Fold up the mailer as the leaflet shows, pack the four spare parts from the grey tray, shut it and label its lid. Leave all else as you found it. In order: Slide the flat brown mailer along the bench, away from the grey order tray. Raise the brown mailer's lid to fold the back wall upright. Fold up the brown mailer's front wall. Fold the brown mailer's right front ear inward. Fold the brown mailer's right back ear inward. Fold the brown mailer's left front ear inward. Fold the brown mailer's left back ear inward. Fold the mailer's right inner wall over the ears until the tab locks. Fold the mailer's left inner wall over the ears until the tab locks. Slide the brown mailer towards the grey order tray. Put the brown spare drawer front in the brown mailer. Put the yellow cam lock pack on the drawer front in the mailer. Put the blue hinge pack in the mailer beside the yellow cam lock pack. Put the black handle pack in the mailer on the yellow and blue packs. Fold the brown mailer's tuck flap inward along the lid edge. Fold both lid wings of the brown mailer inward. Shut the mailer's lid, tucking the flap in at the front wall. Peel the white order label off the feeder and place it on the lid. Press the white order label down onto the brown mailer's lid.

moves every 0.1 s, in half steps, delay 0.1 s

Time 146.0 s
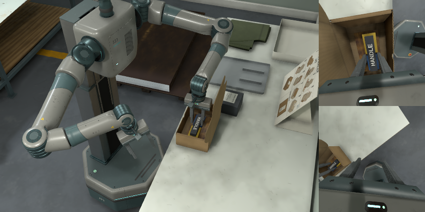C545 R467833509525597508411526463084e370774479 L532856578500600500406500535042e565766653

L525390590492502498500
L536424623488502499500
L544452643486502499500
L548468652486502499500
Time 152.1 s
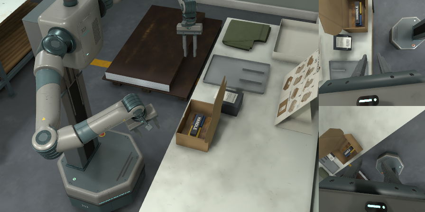C545 R481810522516591539409529471067e390766470 L532815653500596472403506522039e499738750

R641458537555536518494 L611492385492510507500
R644460536555536518500 L614494384492512508500
R648464533553536520494 L618496383492512508500
R648466533553536520500 L618498385492510508500e565520338
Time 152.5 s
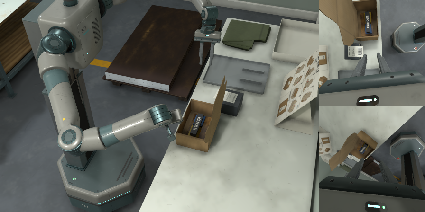C545 R505803528516575563403523498055e411771478 L551815633492595469404502529039e512740727

R640470533551534518494 L610498391492510507500e552520337
R630472533548532517500 L602496400493508505500e543518333
R625478536546532516494 L577496423495506503500
R630486543548534517500 L545496455
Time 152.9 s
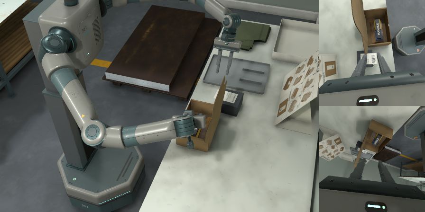C545 R528799533522556580403509521043e429774489 L568815615486593466406498534039e519743701

R612494539542530515496
R571498530
hold
R505498503
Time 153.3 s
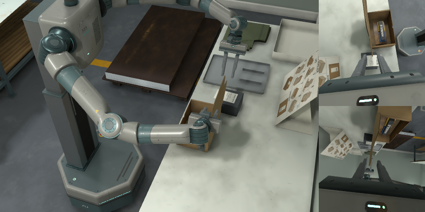C545 R543798538529543586406497534039e440775499 L571815613486593465406498534039e519743697

hold
hold
hold
hold
